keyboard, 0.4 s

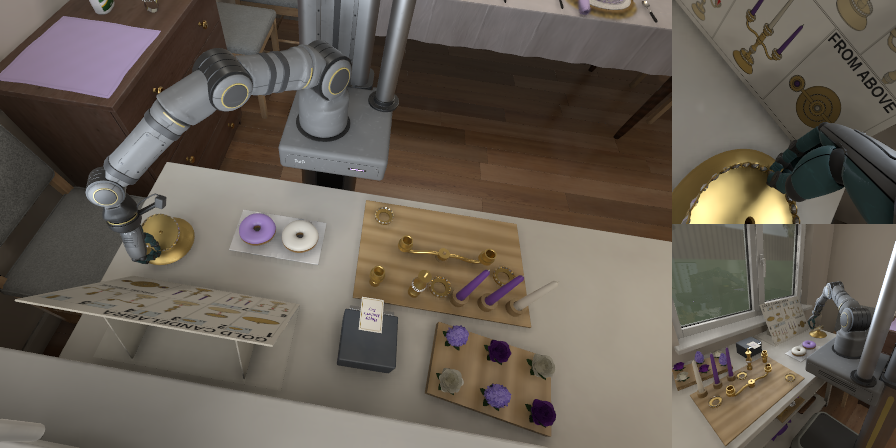R -405 772 378, 6 93 36, -5 37 -93, 0, tips 14 35 104, 18 46 105, 4 45 105. Base. Camera 1597, 4 86 52, 100 -5 0

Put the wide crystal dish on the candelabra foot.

> r12 k4 index 0 -2 0
